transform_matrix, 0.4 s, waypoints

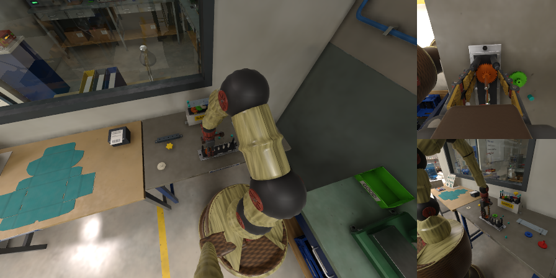R 471 28 43, 0 -1 -100, 100 -3 0, 59. Base. Camera 43 171 891, 51 -17 -84, -31 -95 0
matrix: 0.030 1.000 -0.005 0.471 1.000 -0.030 -0.007 0.028 -0.007 -0.005 -1.000 0.043; gripper: 0.059
base: 0.000 0.000 0.000

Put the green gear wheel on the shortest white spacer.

matrix: 0.030 1.000 -0.005 0.474 1.000 -0.030 -0.006 0.026 -0.006 -0.004 -1.000 0.107; gripper: 0.065
